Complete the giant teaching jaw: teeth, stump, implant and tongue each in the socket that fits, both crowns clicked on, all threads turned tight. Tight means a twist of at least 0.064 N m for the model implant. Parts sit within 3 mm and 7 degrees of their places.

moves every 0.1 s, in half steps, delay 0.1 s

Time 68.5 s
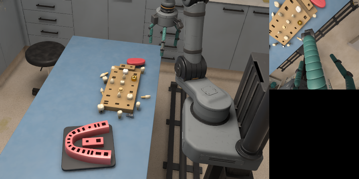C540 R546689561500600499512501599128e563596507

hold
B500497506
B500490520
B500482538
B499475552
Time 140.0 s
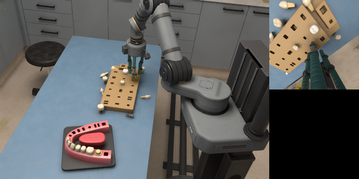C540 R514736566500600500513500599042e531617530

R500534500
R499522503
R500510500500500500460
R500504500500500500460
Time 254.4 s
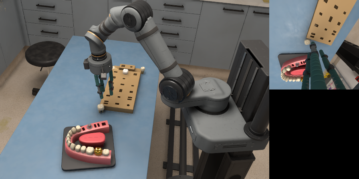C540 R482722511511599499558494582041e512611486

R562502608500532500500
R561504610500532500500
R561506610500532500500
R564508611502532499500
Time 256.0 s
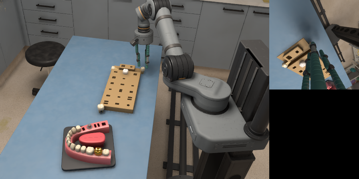C540 R528736589507599487600493502041e537633549

hold
R501520497500502500500
R502538496
R501534497
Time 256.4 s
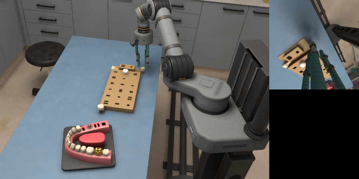C540 R528737589507599488600493502041e537633549

R500516500501500502485
hold
R502500499
hold
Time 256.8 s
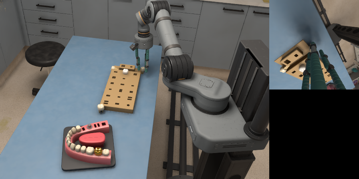C540 R528742588507599488600493501037e537636550

hold
hold
hold
R500490500500500500496
R498474497
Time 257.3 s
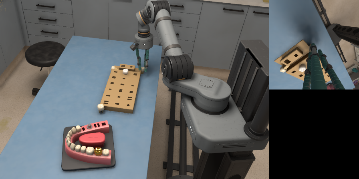C540 R528742588507599488600494501029e537636550

R492450484
R482434466499498498500
R466428438500488500500
R454436413500474500500
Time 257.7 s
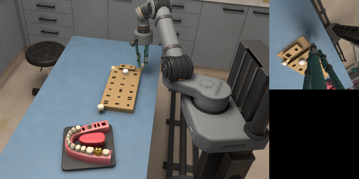C540 R526732585506599488600494502029e536629545

R443446396500464500500
R442458392500460500500
R442468392500458500500e467462404
R441474390498456501500
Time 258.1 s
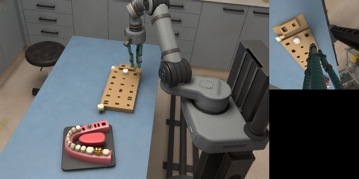C540 R515720565508599492597495525029e530615525

R439478387500456500500
R437482388500456500500
R437486388499456498500
R439488390499456498500
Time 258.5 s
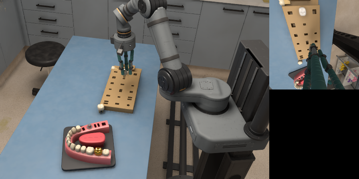C540 R502715541509599496584495555029e525608504

R437492388500456500500
R439496387500456500500
R440500388499456498500
R439502390499456498500
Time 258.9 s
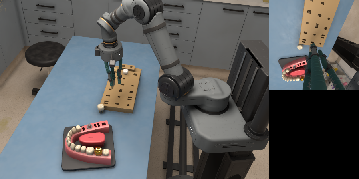C540 R489713517511599499561494579029e519606487

R436506389499456498500
R437510388499456498500
R439516390499456498500
R441522393499458498500
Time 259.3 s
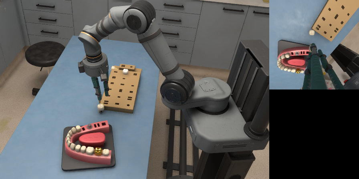C540 R476714493513599503532493594029e512607473

R447530406499466498500
R455538422497476499500
R467542447
R482540469
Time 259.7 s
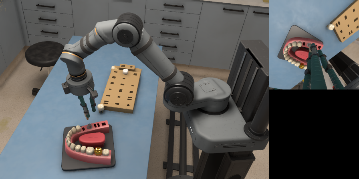C540 R465721472514599507507492599029e503614461

R492526488499500503500
hold
hold
hold
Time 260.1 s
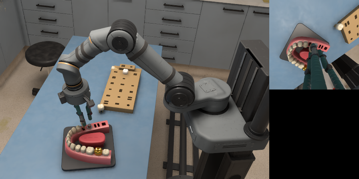C540 R463727468513599506505493600029e500617459

R498506501499496498500
R497512499499494498500
R497514499
R500516500498498501500
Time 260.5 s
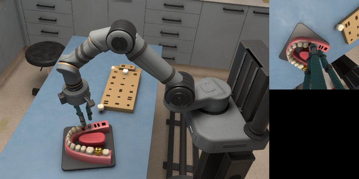C540 R462728468514599506503493600029e499618459

R500520500
R500524500500500500500
R498520501
R500514500
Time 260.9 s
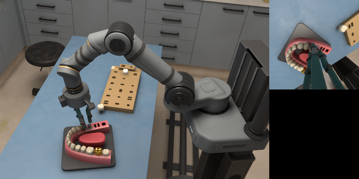C540 R462732468513599506502494600029e497620460

hold
hold
hold
hold
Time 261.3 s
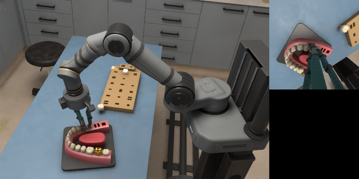C540 R462734468513599506502494600029e497621460

R500500500500500500510
R500500500500500500507
hold
hold
R498492501
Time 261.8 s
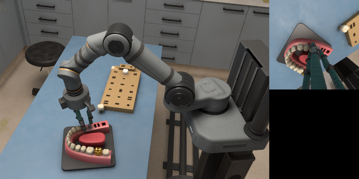C540 R462734468513599506502494600036e497621460

R497480499
R502468513500502500508
R513460537499504503500
R524464568498508504500
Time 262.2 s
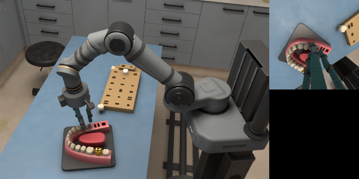C540 R462730469513599506503494600036e498619460

R533472593498508504500
R538482607499508503500
R539488609499508503500
R541492609499508503500
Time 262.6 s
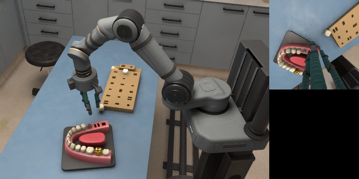C540 R468723487510599504508495600044e505612471

R541494609501506502500e524496561
R541496612501506502500e522500562
R539498609499506503500
R540502610499508503500
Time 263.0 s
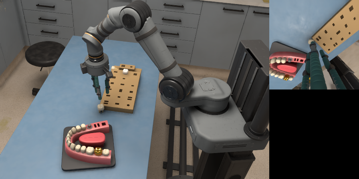C540 R477722511508600503513496599044e511611485

R541504612499508503500
R543506611499506503500
R541508609499506503500
R539510609499506503500
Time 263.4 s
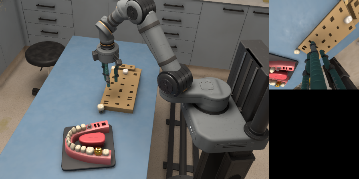C540 R486723535506600501519498598044e515612502

R540512610501506504500
R539516609501508504500
R540520608502508503500
R536524601501506504500
